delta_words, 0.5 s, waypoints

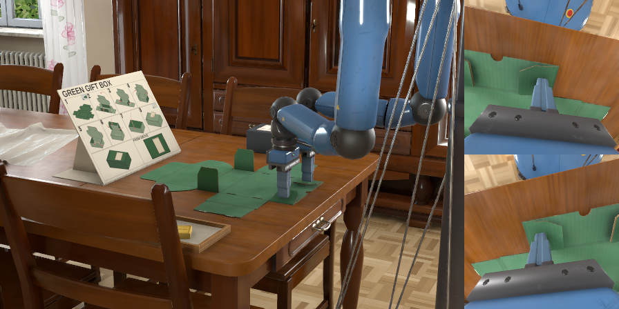R 216 617 2025, 0 100 0, -47 0 -88, 0. L 137 614 1874, -1 100 0, -47 -1 -88, 0. Base. Camera 636, 0 26 97, 100 0 0

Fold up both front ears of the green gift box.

R right 12 up 20 away 23 tipaway 0 L left 12 up 17 near 22 tipaway 0 B500500500
